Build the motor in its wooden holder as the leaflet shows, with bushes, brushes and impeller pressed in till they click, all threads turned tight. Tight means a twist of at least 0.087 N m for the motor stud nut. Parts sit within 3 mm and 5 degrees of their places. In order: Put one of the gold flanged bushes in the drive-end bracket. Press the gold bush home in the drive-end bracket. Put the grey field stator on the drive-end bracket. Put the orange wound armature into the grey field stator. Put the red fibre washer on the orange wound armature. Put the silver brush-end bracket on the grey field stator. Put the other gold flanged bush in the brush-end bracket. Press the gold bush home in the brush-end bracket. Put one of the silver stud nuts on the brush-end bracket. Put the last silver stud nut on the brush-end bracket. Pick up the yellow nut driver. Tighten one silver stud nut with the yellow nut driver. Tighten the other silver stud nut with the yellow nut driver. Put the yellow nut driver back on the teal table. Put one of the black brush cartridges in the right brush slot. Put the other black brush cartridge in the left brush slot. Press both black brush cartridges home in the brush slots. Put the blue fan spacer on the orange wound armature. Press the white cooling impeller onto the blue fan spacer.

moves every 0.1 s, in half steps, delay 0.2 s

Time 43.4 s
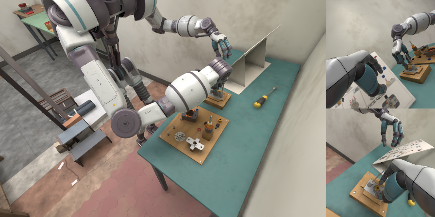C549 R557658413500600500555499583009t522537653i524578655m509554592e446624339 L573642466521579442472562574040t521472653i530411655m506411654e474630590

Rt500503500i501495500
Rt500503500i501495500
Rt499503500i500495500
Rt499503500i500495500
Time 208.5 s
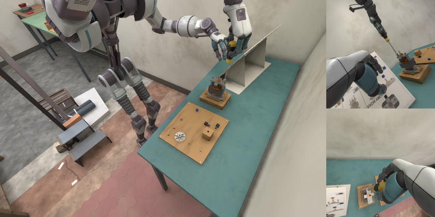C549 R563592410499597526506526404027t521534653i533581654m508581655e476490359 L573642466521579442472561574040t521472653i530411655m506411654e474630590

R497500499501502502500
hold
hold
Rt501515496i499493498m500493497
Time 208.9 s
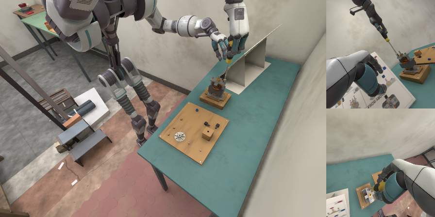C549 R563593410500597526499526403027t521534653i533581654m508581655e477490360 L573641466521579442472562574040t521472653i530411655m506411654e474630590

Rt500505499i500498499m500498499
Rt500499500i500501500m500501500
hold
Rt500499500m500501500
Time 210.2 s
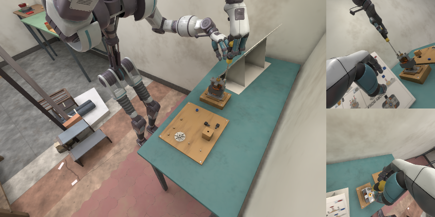C549 R563593410497597526511526404041t521527653i534588654m508589655e476491358 L573642466521579442472562574040t521472653i530411655m506411654e474630590

R503500501502382499500e464526433
R500502500502384499500
R502498503503388498500e466546429
R500500504503394498500
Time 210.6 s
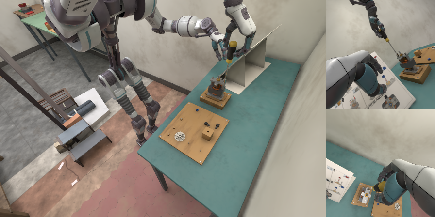C549 R563593410477596513581526448041t521527653i534588654m508589655e470496346 L573641466521579442472562574040t521472653i530411655m506411654e474630590

R502500503503398498500e482556448
R499504503503402498500
R501500502503404498500e495566461
R499498503502406499500
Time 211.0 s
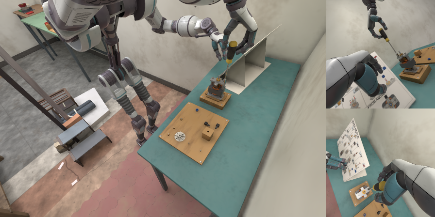C549 R563593410474596497596526506041t521527653i534588654m508589655e466508335 L573642466521579442472561574040t521472653i530411655m506411654e474630590

R499500503503406501500
R498504504503406501500e517576485
R499500503503404501500
R497500502501402502500e531564509
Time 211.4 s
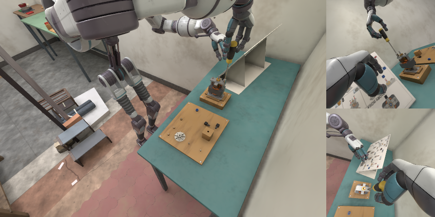C549 R563593410481597482572526564041t521527653i534589654m508589655e468522330 L573642466521579442472561574040t521472653i530411655m506411654e474630590

R497502502501398502500
R497500502501394502500e540550527
R497502502501390502500
R497500502499386503500e549528545
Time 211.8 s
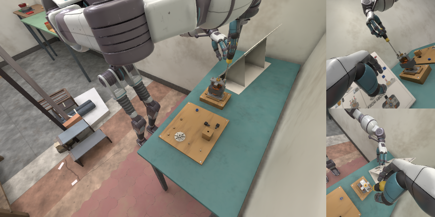C549 R563593410498597474513526596041t521527653i534589654m508589655e474534332 L573642466521579442472561574040t521472653i530411655m506411654e474630590

R496502500499382503500
R497498499498382501500e545508550
R497500499498382501500
R499498498497382502500e534494545
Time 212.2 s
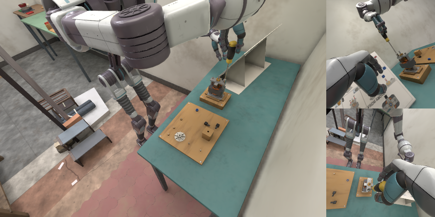C549 R563593410517597481439526575041t521527653i534589654m508589655e482540340 L573642466521579442472561574040t521472653i530411655m506411654e474630590

R498502497497382502500
R500498496497384499500e519486528
R499498498497394499500t500503500i500499500m501498500
R499498498496432500500t500506500i500495500m501495500
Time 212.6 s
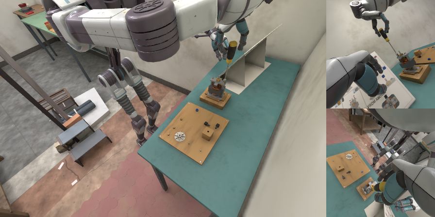C549 R563593410526596500404526506041t521527653i534589654m508589655e488540347 L573642466521579442472561574040t521472653i530411655m506411654e474630590

Ri500492500m500495500
Rt500505500i500496500m500494500
Rt500504500i500496500m500495500
R500500500t500501500i500499500m500499500
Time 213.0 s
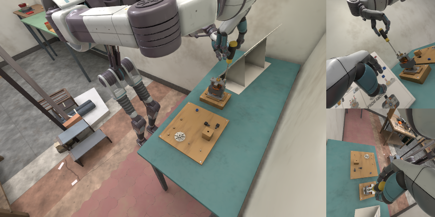C549 R563593410525597506406526477030t521533653i534582654m509583655e488539348 L573642466521579442472562574040t521472653i530411655m506411654e474630590

Rt501513496i499493498m499494497
Rt502525492i498488497m499489495
R500500500500510500500t503528491i498486496m499487495e497486499
R499500503500550500500t503525492e495480496
R500498504500592500500
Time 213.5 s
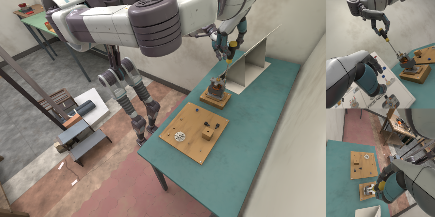C549 R563593410525597504405526482024t521537652i534581654m509581654e488538348 L573642466521579442472562574040t521472653i530411655m506411654e474630590

R502500503502614499500t502522493i498487497e484504477
R504500502502618499500t502521494i499488497m500489496
R503500501502618499500t502520494i499489497m500490496e470496462
R503500501502618499500t502518495i499490497m500491497
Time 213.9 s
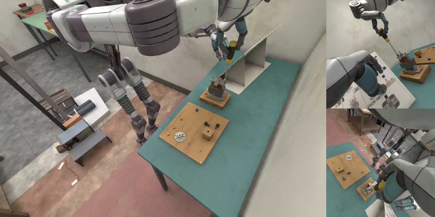C549 R563593410523596487415526545024t521536653i534581655m509581654e486537346 L574641466521579442473562574040t521472653i530411655m506411654e474630590

R503500501501618497500t502516495i498492497m500492497e456484452
R504500500501618497500t502515496i498492498
R503500498501616497500t502514496i499493498m500493497e451468455
R503500498502612499500t502516496e454458463
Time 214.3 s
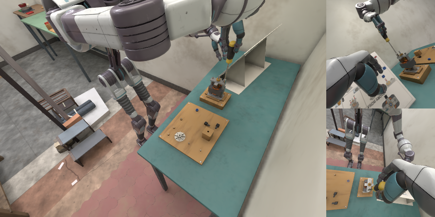C549 R563593410506596474476527593025t521535653i534580654m509581654e479534338 L573641466521579442473562574040t521472653i530411655m506411654e474630590

R503498498501608497500m499493498
R503498498501606497500t502517496i498492498m499492498e456438478
R502500496501602497500
R501500497501596497500e469420503
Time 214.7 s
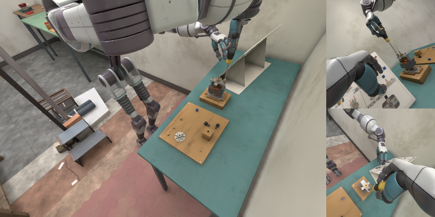C549 R563593410486596477547527584025t521535653i534580654m509581654e471524332 L573642466521579442472562574040t521472653i530411655m506411654e474630590

R501500497499594498500t502515496i499492498m500493498
R501500497499594498500
R501500497499594498500t502514496i499493498m500494498e490418534
R500500496500596500500t502513496
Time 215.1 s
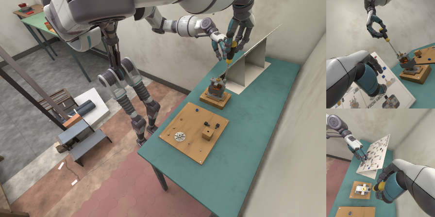C549 R563593410476597490589526536025t521535653i533580654m509581654e466509334 L573642466521579442472562574040t521472653i530411655m506411654e474630590

R500498496498598501500e505420558
R498500497498600501500
R498498497496604500500t502516496i499493498m500493498e517432574
R498498497497610502500t502519495i499492498e526454569
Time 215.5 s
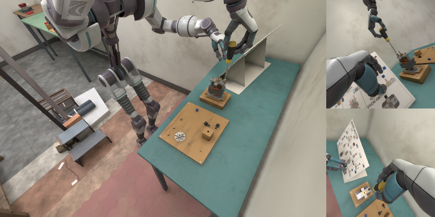C549 R563593410476596511589526464025t521535653i533580654m509580654e466494344 L573642466521579442472561574040t521472653i530411655m506411654e474630590

R496498498497614502500i499491498m500492497e534494545
R496500498498618501500
R496500498498618501500t501517495
R496500500498604504500t501516496i499492498m499493498e537494557
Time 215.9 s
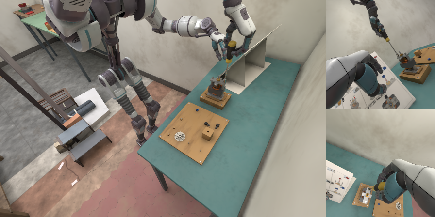C549 R563593410489597524545526415025t521535653i534580654m509581654e472490354 L573642466521579442472561574040t521472653i530411655m506411654e474630590

R498500504498562504500t502515496
Ri499493498
R500500500499504503500t502514496m500494498
hold
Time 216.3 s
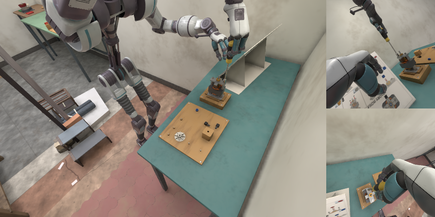C549 R563593410501597525500525403025t521535653i534580654m509580654e476489361 L574642466521579442472562574040t521472653i530411655m506411654e474630590

Rt501512497i499494498m500495498
Rt501506499i499497499m500498499
Rt500499500i500500501m499500500
Ri500501500
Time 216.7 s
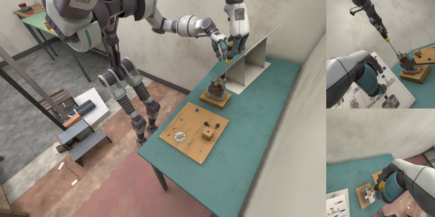C549 R563593410500597525499525403026t521535653i534581654m509581654e477489361 L573642466521579442472561574040t521472653i530411655m506411654e474630590

Rm500501500
Rt501500500i500501500
Rt500499500i500502500m500503500
Rt500494500i500506500m500507500
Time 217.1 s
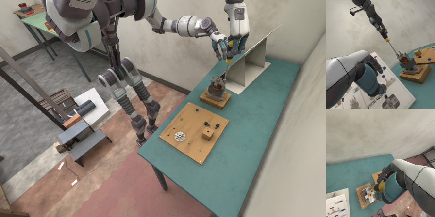C549 R563593410500597525499525403029t521533653i534582655m509582654e477489361 L573642466521579442472561574040t521472653i530411655m506411654e474630590

Rt500494500i500506500
Rt500496500
R500500500500498500500
R500500500502466499500
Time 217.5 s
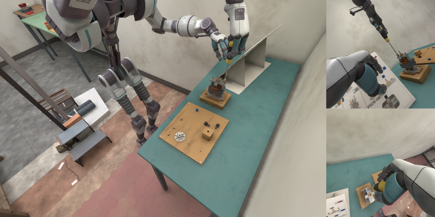C549 R563593410500597526499526403040t521528653i534588655m509589654e477489361 L573642466521579442472562574040t521472653i530411655m506411654e474630590

R503500501502422499500e477504462
R503500501502394499500
R503498501502384499500e465522435
R501502502502384499500
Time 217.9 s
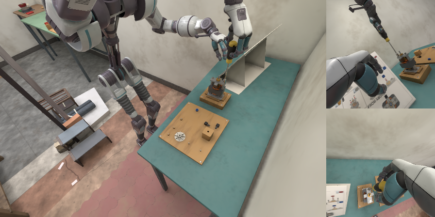C549 R563593410486597522549526417041t521528653i534588655m509589654e473490355 L573641466521579442473562574040t521472653i530411655m506411654e474630590

R503500501501386497500e469544430
R502500503503390498500
R502498503503396498500e478558438
R499502503503400498500
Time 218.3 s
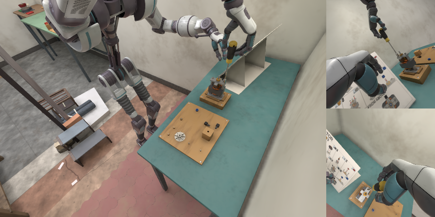C549 R563592410475597507591526468041t521528653i534588655m509589654e468499342 L573641466521579442473562574040t521472653i530411655m506411654e474630590

R499500503502404499500e493564458
R501502502503406501500
R499500503503406501500e507574472
R498502501503406501500
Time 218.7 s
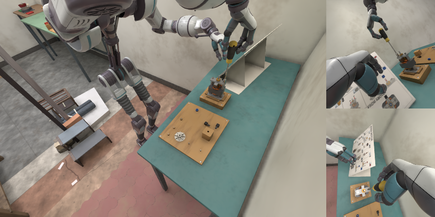C549 R563593410476596490591526533041t521528653i534588655m509589654e466512333 L573641466521579442472561574040t521472653i530411655m506411654e474630590

R498500501503406501500e521572492
R498502501503402501500
R498500504501398502500e534562514
R498500504501394502500
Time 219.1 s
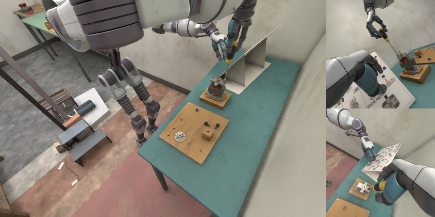C549 R563593409487597478551526582041t521528653i534588655m509589654e470527330 L573642466521579442472561574040t521472653i530411655m506411654e474630590

R497500502501390502500e544544534
R496504500499386503500
R497500499498384501500e547522546
R496500500498384501500
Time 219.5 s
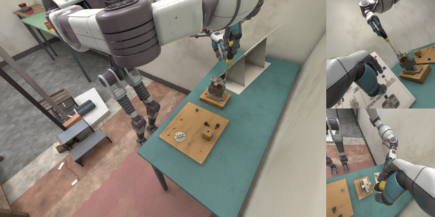C549 R563593409507597475480526594041t521528653i534588655m509589654e477537336 L573642466521579442472561574040t521472653i530411655m506411654e474630590

R497498499498382501500e540506546
R497500499498382501500
R498500497497382502500e532492541
R498500497497382502500
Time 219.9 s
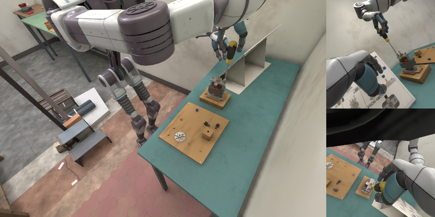C549 R563593410524596488417527549041t521528653i534588655m509589654e485539344 L573642466521579442472561574040t521472653i530411655m506411654e474630590

R501498497497386502500t500502500i500499500m500499500e516482526
R499500498498420501500t500505500i500495500m500496500
R500500500497464499500t500509500i500492500m500492500
R500500500497492499500t500510500i500490500m501490500
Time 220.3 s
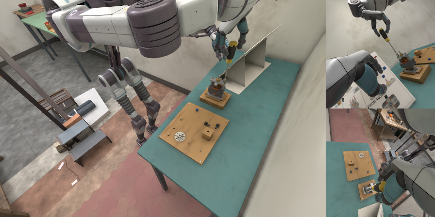C549 R563593410525597506405526481038t521529653i534587655m509588654e488538348 L573641466521579442472562574040t521472653i530411655m506411654e474630590

Rt501500500i500498500m501495500
R500500500t501504499i499498499m500499499
Rt502519494i498492497m499493496
Rt503533489i498485495m499487494
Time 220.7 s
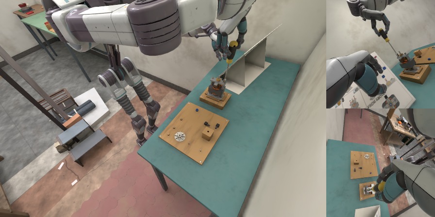C549 R563593410525597506406526477029t522532653i534582655m509582655e488537348 L573642466521579442472561574040t521472653i530411655m506411654e474630590

R500498500500504500500t504537486i498482494m499483493
R499498503500538500500i498482494e497484499
R500500504500582500500i497481494m499482492e489486490
R502500503499612498500
